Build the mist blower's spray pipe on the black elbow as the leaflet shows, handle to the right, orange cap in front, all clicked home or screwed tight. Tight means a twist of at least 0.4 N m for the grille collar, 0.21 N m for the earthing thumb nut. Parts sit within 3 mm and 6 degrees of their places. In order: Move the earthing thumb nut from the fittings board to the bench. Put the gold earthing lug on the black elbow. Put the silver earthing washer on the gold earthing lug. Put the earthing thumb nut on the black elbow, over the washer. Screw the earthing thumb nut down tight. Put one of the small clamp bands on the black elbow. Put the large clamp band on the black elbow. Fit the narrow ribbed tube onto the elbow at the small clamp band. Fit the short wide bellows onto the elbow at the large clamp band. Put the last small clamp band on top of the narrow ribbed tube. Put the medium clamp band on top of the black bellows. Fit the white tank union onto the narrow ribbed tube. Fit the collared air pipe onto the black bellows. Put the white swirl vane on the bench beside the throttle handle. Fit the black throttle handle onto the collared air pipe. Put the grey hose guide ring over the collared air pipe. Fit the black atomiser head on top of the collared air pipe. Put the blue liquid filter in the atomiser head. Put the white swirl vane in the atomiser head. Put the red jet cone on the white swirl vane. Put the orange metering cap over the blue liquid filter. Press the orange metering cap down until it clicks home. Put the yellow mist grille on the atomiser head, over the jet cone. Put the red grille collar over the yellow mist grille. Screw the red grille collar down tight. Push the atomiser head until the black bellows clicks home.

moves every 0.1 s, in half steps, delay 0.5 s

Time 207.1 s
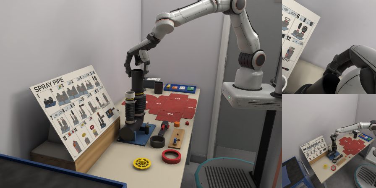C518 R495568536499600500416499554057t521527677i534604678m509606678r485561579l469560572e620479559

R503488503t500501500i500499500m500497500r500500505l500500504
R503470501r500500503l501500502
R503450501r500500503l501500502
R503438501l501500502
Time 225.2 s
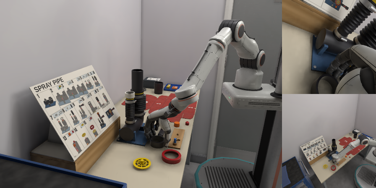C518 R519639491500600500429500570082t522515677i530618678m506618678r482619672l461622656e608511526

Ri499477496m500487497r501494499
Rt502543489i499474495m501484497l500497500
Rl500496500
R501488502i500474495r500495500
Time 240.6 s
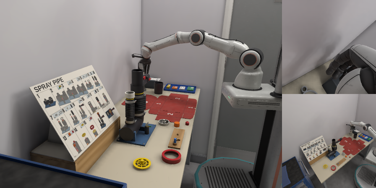C518 R505617718501600500485500599080t521516676i530617678m506618678r483618673l461621655e596527627

R500496494
hold
hold
R501498497
hold
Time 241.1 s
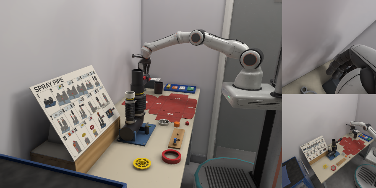C518 R505617717500600500485500599080t521516676i530617678m506618678r483618673l461621655e596527627

Ri500501500m500499500
Rt500494501i499507501m500488496r500494499l500499500
Rt500484501i496518501m501464478r500473488l502481500
Rt500475500i493524500m502451452r502445460l507450485
Rt500476498i493521497m502462439r503450436l510437450
Ri496512497m502483455r503473439l505460435
Rl501489452
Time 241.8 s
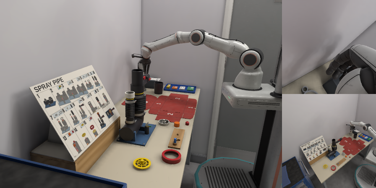C518 R505617717500600500485500599080t521516676i530617678m506618678r483618673l461621655e596526627

Rm501499493l500501483
Rm500500498r500500497l501500497
Rt500501500i500493502l501501497
R503490497t500506501i500486502
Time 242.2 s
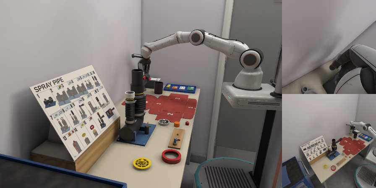C518 R505617717500600500485500599093t521490677i523643678m508565628r484562630l468566635e596526627

R503480497t500512501i500483501
R505482492501496497500t500515501i500488500
R508494486502490493500t500513500i500489500
R505510485503488490500t500512500i500488500
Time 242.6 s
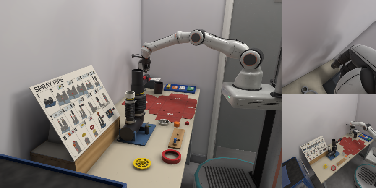C518 R505617717500600500485500599099t521485675i522648676m509562606r486557595l470554588e596526627

R503520490503484490500t500512500i500495500
R502540493503480486500t500510500i500496500
R502550495506474483500t500508500i500491500m500500498r500500498l500500498
R502548493505480485500t500499500i500499500m500500499r500500499l500500499
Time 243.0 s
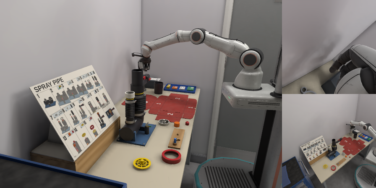C518 R505615716502600501483500598074t521500677i522629678m509562606r486557594l470556585e597523626

R501538496502490493500t500501500i500501500
R501522497m500500501r500500501
Rt500501500
R502496499
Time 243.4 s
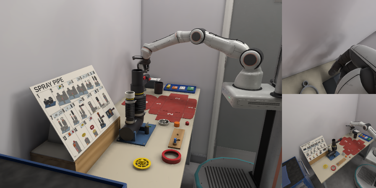C518 R506620714510599503471500596057t521512677i522620678m509562606r486557594l470556585e596526626

hold
hold
R502512499500502500500
R502528499500506500500
